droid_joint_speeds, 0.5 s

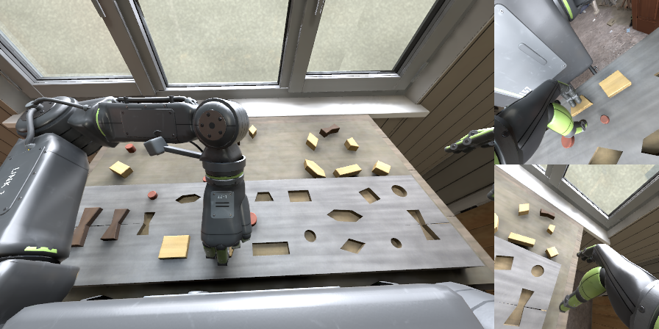R joints 114 113 -75 127 -90 90 -158, 278 -470 160, 1 0 -100, 99 -16 1, 96, tips 15 -12 123, 21 106 124, 4 106 125, -13 107 122, -28 104 102. L joints 92 20 -80 124 131 -90 -74, 195 42 79, 5 1 -100, 100 -3 5, 35, tips 15 -20 124, 23 -70 124, 6 -70 124, -10 -40 66, -21 -40 59. Torso joints 243. Base. Head -2 51. Camera 94 -5 426, 63 -2 -78, -4 -100 0

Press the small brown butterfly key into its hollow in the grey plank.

[0.00, 0.00, 0.01, 0.00, 0.00, 0.01, 0.00, 0.00, 0.000, 0.000, 0.000, 0.000, 0.000, 0.000, 0.000, 0.000, 0.000, 0.000, 0.000, 0.000, 0.000, 0.000, 0.000, 0.10, 0.15, 0.13, -0.38, 0.23, -0.10, 0.05, 0.71, 0.000, -0.004, 0.002, 0.000, 0.006, -0.001, 0.000, 0.009, -0.001, 0.000, 0.001, 0.002, 0.000, 0.001, 0.002, -0.001, 0.000, 0.000, 0.000, 0.00, 0.00]
